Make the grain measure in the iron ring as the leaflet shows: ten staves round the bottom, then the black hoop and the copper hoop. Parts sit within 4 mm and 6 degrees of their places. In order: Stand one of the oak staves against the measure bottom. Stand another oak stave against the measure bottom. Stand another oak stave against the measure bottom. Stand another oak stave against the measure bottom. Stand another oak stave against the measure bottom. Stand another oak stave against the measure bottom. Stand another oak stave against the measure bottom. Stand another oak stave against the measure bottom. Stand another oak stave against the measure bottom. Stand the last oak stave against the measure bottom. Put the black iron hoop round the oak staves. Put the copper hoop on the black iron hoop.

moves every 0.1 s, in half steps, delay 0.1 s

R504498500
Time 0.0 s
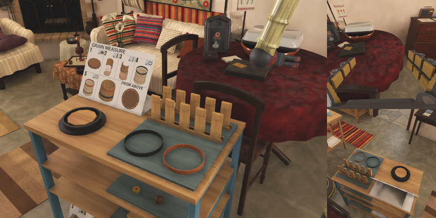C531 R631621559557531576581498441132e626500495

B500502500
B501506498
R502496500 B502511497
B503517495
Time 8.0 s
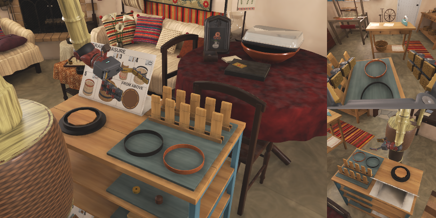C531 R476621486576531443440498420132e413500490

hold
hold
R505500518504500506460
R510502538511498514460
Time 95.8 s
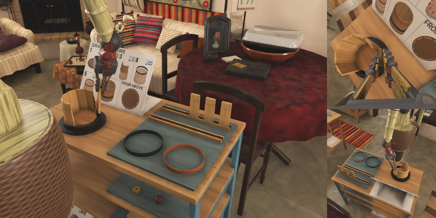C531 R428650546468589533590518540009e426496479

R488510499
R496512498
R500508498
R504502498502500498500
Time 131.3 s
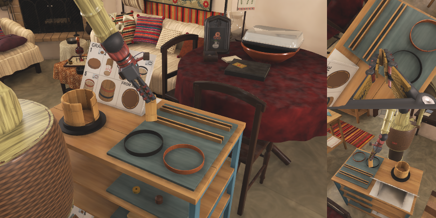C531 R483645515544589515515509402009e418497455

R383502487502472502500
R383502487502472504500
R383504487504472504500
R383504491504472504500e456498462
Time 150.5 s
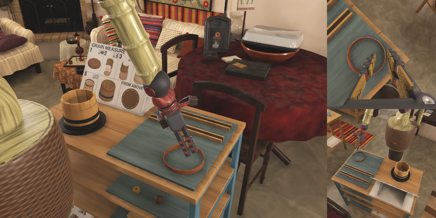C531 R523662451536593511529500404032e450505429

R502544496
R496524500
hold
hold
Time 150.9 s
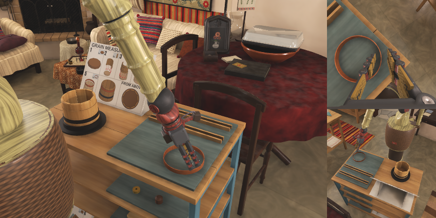C531 R525672449537593510529499404032e451516428

hold
hold
hold
hold
R496498500
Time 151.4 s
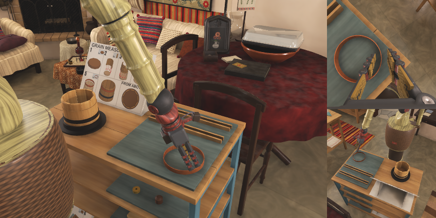C531 R525672449537592510529499404032e450516428

R494498500
hold
R496496500
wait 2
R498508498
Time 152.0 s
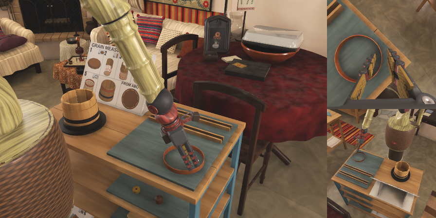C531 R524673449537592510529499404032e450516428

R498520498
R496534498
R498538500502500500484
R496530500
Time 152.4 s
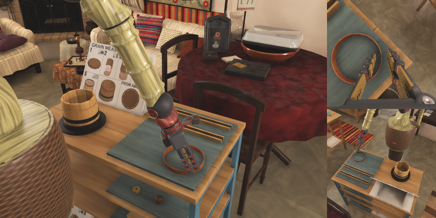C531 R524677449537592510529499404032e450520428

R496518498
R496504498500500498500
hold
hold
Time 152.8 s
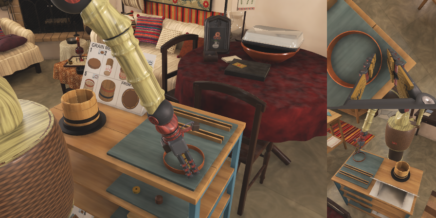C531 R524682449537592511529500404029e449526428

R498498500500500500478
hold
hold
hold
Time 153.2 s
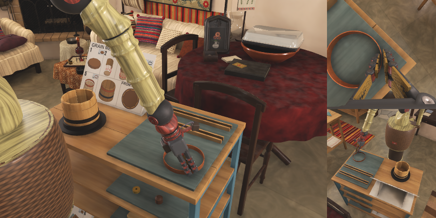C531 R524682449537592511529500404006e450526428

R496496498
hold
R498494498
R498482500
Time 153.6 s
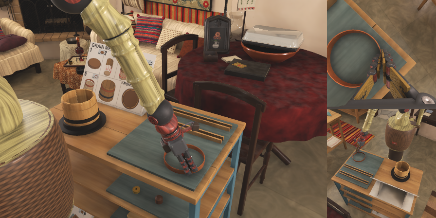C531 R524682449537592510529499404002e450526428

R498464500
R498434500
R496408498
R494390502
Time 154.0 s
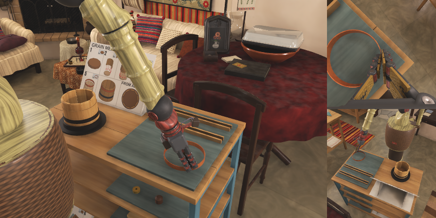C531 R524676449537592510529499404002e449520428

R488388509
R477392521
R465400534
R448416550
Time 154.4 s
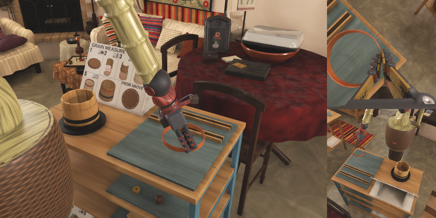C531 R522655451538592511529499404002e447499429

R435432565
R425454573
R423466578
R420480580
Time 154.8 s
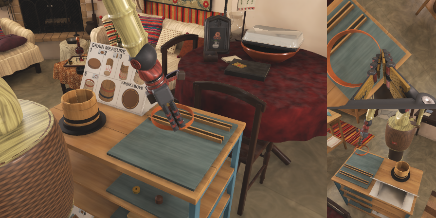C531 R511641463538592510528499404002e442483436

R418488582
R416494580
R415492576
R411490572
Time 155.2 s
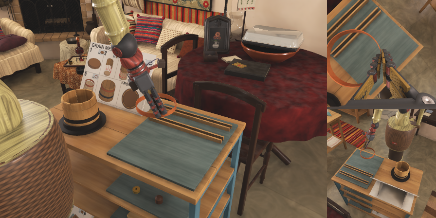C531 R495639479538592510528498404002e435479446

R407492570
R405492566
R405494560502500502500
R402492556
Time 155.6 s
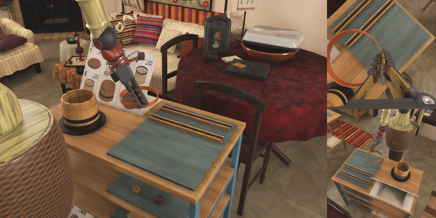C531 R478637493538592509528498404002e425476456

R400494551
R398492547
R396494541
R394492539
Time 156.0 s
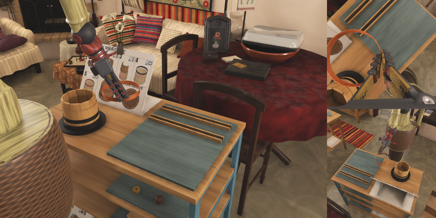C531 R458636504538592509528498404002e414475463

R393494535
R393494533
R393494531
R393500531
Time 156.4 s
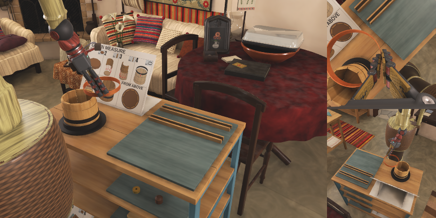C531 R436635512538592510528498404002e401473468

R397504531
R409514526
R425520521
R454524512
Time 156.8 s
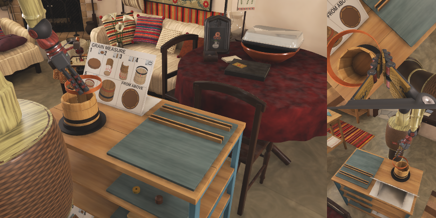C531 R416637518539592510528498404002e388475473

R478520505
R496512500
hold
Re503496522
